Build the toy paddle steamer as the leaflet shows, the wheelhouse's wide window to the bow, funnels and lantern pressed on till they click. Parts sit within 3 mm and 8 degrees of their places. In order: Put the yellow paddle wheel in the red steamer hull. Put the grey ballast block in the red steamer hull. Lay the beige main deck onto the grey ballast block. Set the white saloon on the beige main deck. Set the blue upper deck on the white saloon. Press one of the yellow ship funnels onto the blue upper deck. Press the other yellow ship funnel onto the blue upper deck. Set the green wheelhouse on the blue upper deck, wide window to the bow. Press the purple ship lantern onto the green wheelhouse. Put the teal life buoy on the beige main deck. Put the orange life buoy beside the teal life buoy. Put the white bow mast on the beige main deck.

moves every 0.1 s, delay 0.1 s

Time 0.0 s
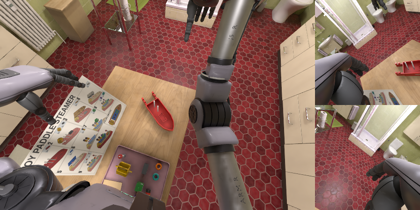C569 R530570348500600500534500594096t515488623i526605624m505606625r484606622l460602603e537579269 L438570274500600500467500406096t515512623i526395624m505394625r484394622l460398603e356557248 E520569

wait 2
Rr501490501l500498501
Rr504458494l505476507
Rr505437467l511447495
Rr503451447l512441467
Rr501479455l507464454
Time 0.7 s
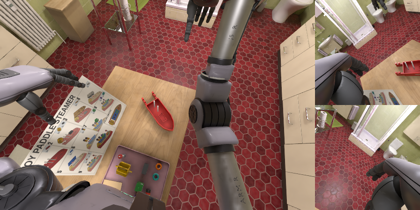C569 R530570348500600500534500594096t515488623i526605624m505606625r488561613l467573609e537579269 L438570274500600500467500406096t515512623i526395624m505394625r484394622l460398603e356557248 E520569

Rl501491467
Rr500500493l499501486
Rl500501494
R500499500 L500499500e500499500
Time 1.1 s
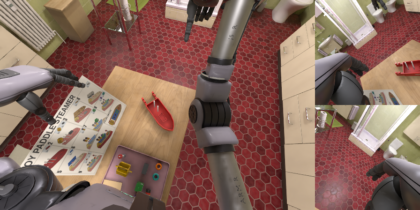C569 R530570348500600500534500594096t515488623i526605624m505606625r489540567l473538563e537579269 L438570274500600500467500406096t515512623i526395624m505394625r484394622l460398603e356557248 E520569

R500496500e500496500 L500496500e500496500
R500491500e500491500 L500491500e500491500
R500486500e500486500 L500486500e500486500
R500482500e500482500 L500482500e500482501
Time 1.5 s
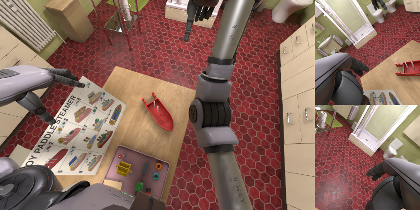C569 R530570348500600500534500594096t515488623i526605624m505606625r489540566l473538560e537579269 L438569274500600500466500406096t515512623i526395624m505394625r484394622l460398603e356556248 E520569

R500479500e500479500 L500479500e499475495
R500475500e501475501 L500475500e497465483
R500475500e501475501 L500474500e497463480
R500476500e501476500 L500476500e499472492
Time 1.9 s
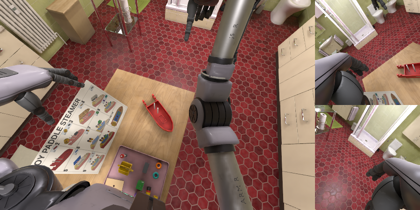C568 R530567353500600500534500594096t515488623i526605624m505606625r489540566l473538560e537576274 L438567280500600500466500406096t515512623i526395624m505394625r484394622l460398603e355552250 E520569

R500477500e500478500 L501478500e500476498
R500478500e500478500 L501478500e500478499
R500480500e500479500 L500479500e500480502
R500480500e500479500 L500479500e500481503
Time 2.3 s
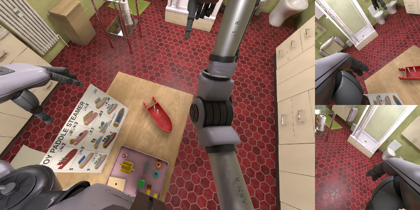C568 R530567353500600500535500594096t515488623i526605624m505606625r489540566l473538560e537576274 L438567280500600500466500406096t515512623i526395624m505394625r484394622l460398603e355549248 E520569

R500479500e500480500 L501480500e500481503
R500478500e500479500 L500479500e500478499
R500479500e500479500 L500479500e500479500
R500478500e500478500 L500478500e500477497
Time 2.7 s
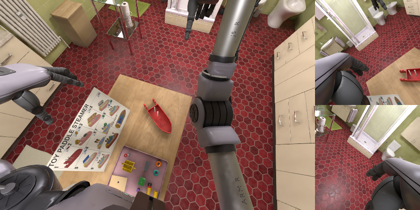C569 R532567353500600500535500594096t515488623i526605624m505606625r489540566l473538560e539576274 L440567280500600500465500406096t515512623i526395624m505394625r484394622l460398603e357551249 E520569

R500479500e500479500 L500479500e500478500
R500481500e500480500 L500480500e500481502
R500479500e500479500 L500479500e500479500
R500479500e500479500 L500479500e500479499
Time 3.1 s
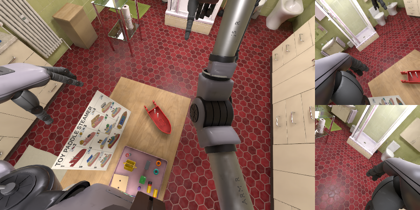C568 R530571353500600500535500594096t515488623i526605624m505606625r489540566l473538560e537580274 L438571280500600500466500406096t515512623i526395624m505394625r484394622l460398603e355554248 E520569

R500480500e500480500 L500480500e500481502
R500480500e500479500 L500479500e500480502
R500479500e500479500 L500479500e500478499
R500478500e500478500 L500478500e500477498
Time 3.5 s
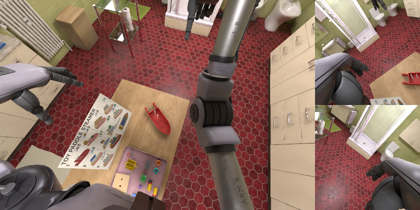C569 R532564352500600500535500594096t515488623i526605624m505606625r489540566l473538560e538573273 L439563280500600500465500406096t515512623i526395624m505394625r484394622l460398603e356547248 E520569

R500479500e500479500 L500480500e500480502
R500480500e500480500 L500481500e500482503
R500480500e500480500 L500480500e500479500
R500480500e500480500 L500479500e500479500
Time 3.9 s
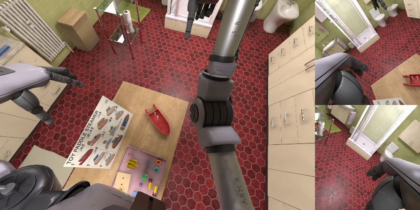C569 R528568353500600500536500593096t515488623i526605624m505606625r489540566l473538560e534577274 L435567281500600500465500407096t515512623i526395624m505394625r484394622l460398603e352551251 E520569

R500480500e500480500 L500480500e500481503
R500479500e500479500 L501480500e500480502
R500480500e499480500 L500480500e501483506
R500484500e499484499 L500484500e503493519
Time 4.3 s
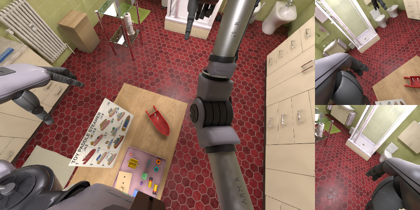C569 R531567351500600500534500594096t515488623i526605624m505606625r489540566l473538560e538576272 L439567278500600500466500406096t515512623i526395624m505394625r484394622l460398603e356550247 E520569

R500489500e499488499 L500488500e504499519
R500493500 L500493500e502497509
Le500497500
hold
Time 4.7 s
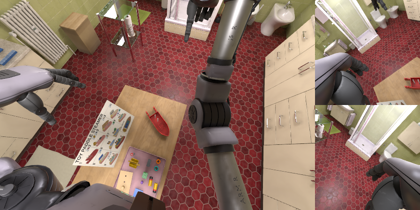C569 R527574355500600500534500594096t515488623i526605624m505606625r489540566l473538560e534583276 L435573282500600500466500406096t515512623i526395624m505394625r484394622l460398603e353560256 E520569

hold
hold
hold
E497500
E483499
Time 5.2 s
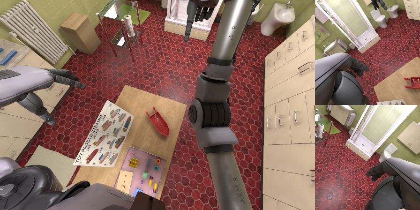C569 R527574355500600500534500594096t515488623i526605624m505606625r489540566l473538560e534583276 L435574282500600500466500406096t515512623i526395624m505394625r484394622l460398603e353560256 E520569

E457498
E426497
E395496
E369496
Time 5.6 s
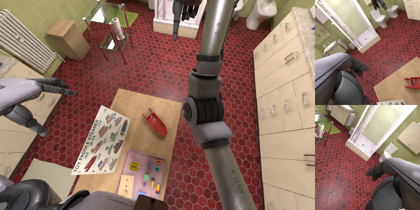C568 R519570360500600500525500597096t515488623i526605624m505606625r489540566l473538560e533579281 L434570278500600500475500403096t515512623i526395624m505394625r484394622l460398603e355556245 E512568

E348495
E337494
E336494
E343494
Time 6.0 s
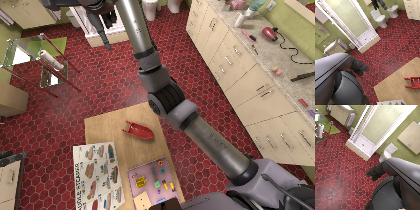C567 R453570349500600500470500595096t515488623i526605624m505606625r489540566l473538560e507579289 L424570234500600500530500405096t515512623i526395624m505394625r484394622l460398603e375556164 E478567

E358495
E380496
E409497
E443498
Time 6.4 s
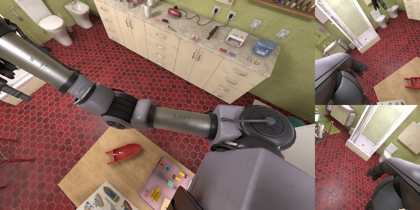C566 R395571295500600500419500558096t515488623i526605624m505606625r489540566l473538560e473580279 L441571186500600500581500442096t515512623i526395624m505394625r484394622l460398603e443557100 E442566

hold
hold
hold
hold
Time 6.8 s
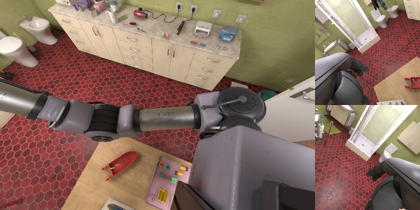C565 R383571268500600500407500537096t515488623i526605624m505606625r489540566l473538560e462580272 L453571174500600500593500463096t515512623i526395624m505394625r484394622l460398603e476557091 E431565

hold
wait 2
B499503499
B498510498
B497519497
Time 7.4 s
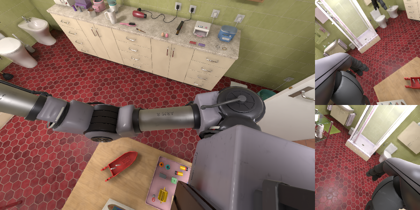C565 R382571267500600500407500537096t515488623i526605624m505606625r489540566l473538560e462580272 L453571173500600500593500463096t515512623i526395624m505394625r484394622l460398603e477557091 E431565

B496527495
B495535494
B494543492
B493550491
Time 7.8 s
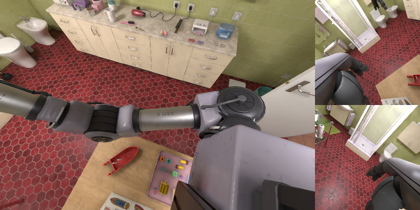C565 R379569266500600500406500535096t515488623i526605624m505606625r489540566l473538560e459578274 L451569173500600500594500465096t515512623i526395624m505394625r484394622l460398603e477555093 E431565

B491556490
B490561489
B490565488
B490569487
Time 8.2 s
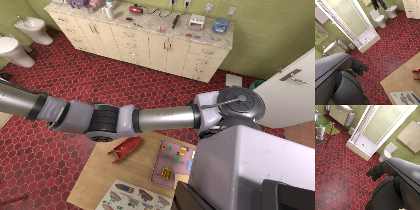C565 R383570264500600500407500536096t515488623i526605624m505606625r489540566l473538560e463579272 L455570171500600500593500464096t515512623i526395624m505394625r484394622l460398603e481557092 E431565

B490571487
B490572487
B489572487
B489571487
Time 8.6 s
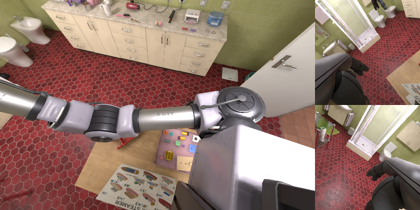C565 R382569263500600500407500536096t515488623i526605624m505606625r489540566l473538560e462578271 L453569170500600500593500464096t515512623i526395624m505394625r484394622l460398603e478555091 E431565

L500500500 B489571486
B491567487
B491564488
B491559490
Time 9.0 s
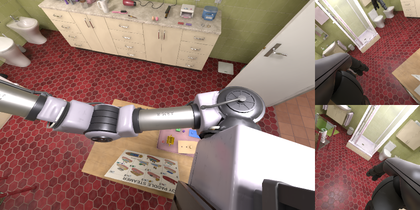C565 R383570263500600500407500535096t515488623i526605624m505606625r489540566l473538560e463579271 L455570170500600500594500465096t515512623i526395624m505394625r484394622l460398603e481557091 E431565

B492553491
B493546491
B494540492
B495531494
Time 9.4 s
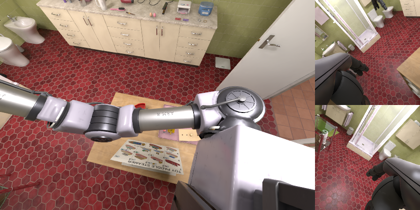C566 R382569265500600500406500535096t515488623i526605624m505606625r489540566l473538560e462578273 L455569172500600500594500465096t515512623i526395624m505394625r484394622l460398603e480556092 E431565

B496524496
B498515497
hold
hold
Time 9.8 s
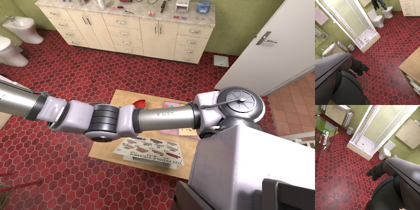C565 R384569266500600500406500535096t515488623i526605624m505606625r489540566l473538560e463578272 L456569173500600500594500465096t515512623i526395624m505394625r484394622l460398603e481555092 E431565

hold
hold
hold
B499503504
B496511518
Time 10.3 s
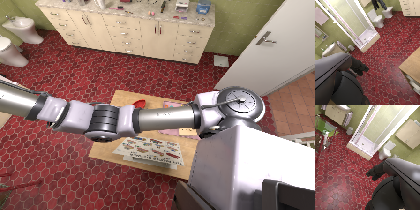C565 R384569267500600500406500535096t515488623i526605624m505606625r489540566l473538560e463578272 L456569174500600500594500465096t515512623i526395624m505394625r484394622l460398603e481555092 E431565

B493522535
B490530546
B491528543
B494519529
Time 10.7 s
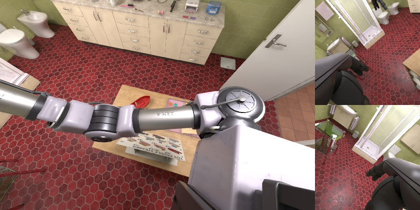C565 R384572263500600500406500535096t515488623i526605624m505606625r489540566l473538560e463581269 L457572170500600500594500465096t515512623i526395624m505394625r484394622l460398603e482559088 E431565

hold
hold
hold
hold
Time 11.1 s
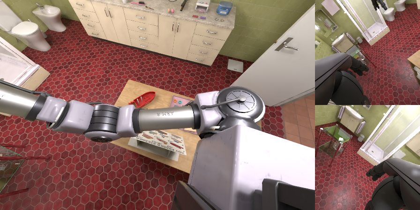C565 R380569265500600500407500536096t515488623i526605624m505606625r489540566l473538560e459578270 L452569172500600500594500465096t515512623i526395624m505394625r484394622l460398603e476555090 E431565

hold
hold
R500501501
R499503503500501500500
R498507505
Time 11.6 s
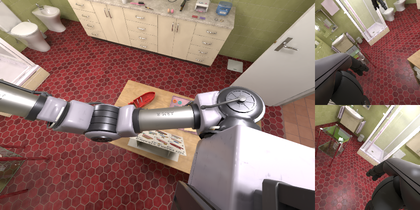C565 R386573268500600500407500536096t515488623i526605624m505606625r489540566l473538560e465582273 L458572174500600500593500465096t515512623i526395624m505394625r484394622l460398603e482559092 E431565

R498511508499502501500
R498516511498503502500
R497521515498504502500
R497524518498505502500
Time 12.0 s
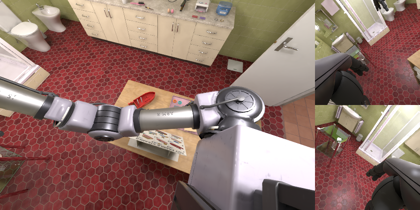C565 R385577271499600499408499538096t515488623i526605624m505606625r489540566l473538560e466586274 L458572174500600500593500465096t515512623i526395624m505394625r484394622l460398603e482559092 E431565

R497528521498506502500
R499533523498507502500
R500537526499507502500
R502542528499508502500
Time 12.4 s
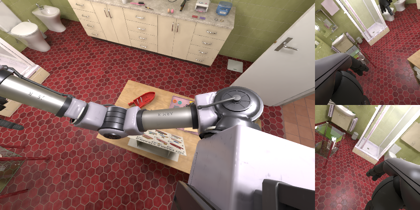C565 R384589279495600496411498546096t515488623i526605624m505606625r489540566l473538560e468596277 L458572174500600500593500465096t515512623i526395624m505394625r484394622l460398603e482559092 E431565

R505545530499508503500
R509549531499509503500
R513551533500510503500
R517553533501510503500
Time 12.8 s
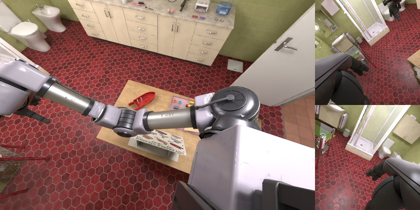C565 R386607292491599495417496556096t515488623i526605624m505606625r489540566l473538560e475611281 L458572174500600500593500464096t515512623i526395624m505394625r484394622l460398603e482559092 E431565

R522556533502509503500
R527556532502509503500
R533557533503510503500
R537554530505509503500
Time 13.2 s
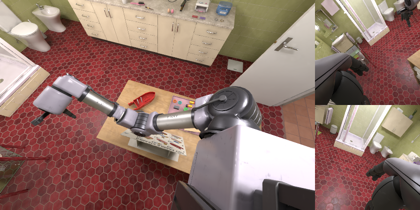C565 R394630306486599498426491567096t515488623i526605624m505606625r489540566l473538560e489629284 L458572174500600500593500465096t515512623i526395624m505394625r484394622l460398603e482559092 E431565

R542552528506508503500
R548551526506507503500
R552547525508506503500
R553538523510505505500
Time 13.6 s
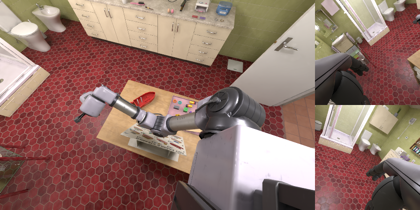C565 R412652318482598508435482574096t515488623i526605624m505606625r489540566l473538560e511645286 L458572174500600500593500464096t515512623i526395624m505394625r484394622l460398603e482559092 E431565

R553528526514504508500
R548510531521501513500
R533487531527496517500
R520469526530491520500
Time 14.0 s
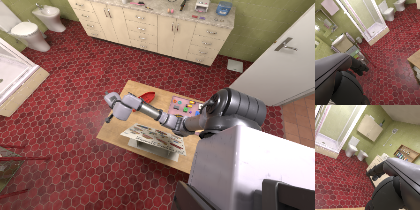C565 R426659327471591528442460571096t515488623i526605624m505606625r489540566l473538560e533650286 L452569172500600500594500465096t515512623i526395624m505394625r484394622l460398603e476555090 E431565

R507458516530486521500
R501455503529482520500
R499456491529478518500
R499460479528475516500
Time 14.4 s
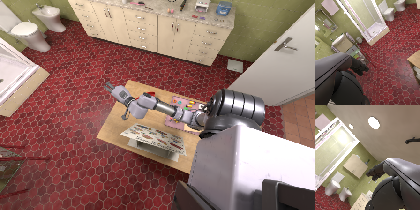C565 R437647338441561553450421535096t515488623i526605624m505606625r489540566l473538560e559653297 L458572174500600500593500465096t515512623i526395624m505394625r484394622l460398603e482559092 E431565

R501468469526473513500
R503478461523471510500
R506489455522468506500
R509501455520468501500e513492513
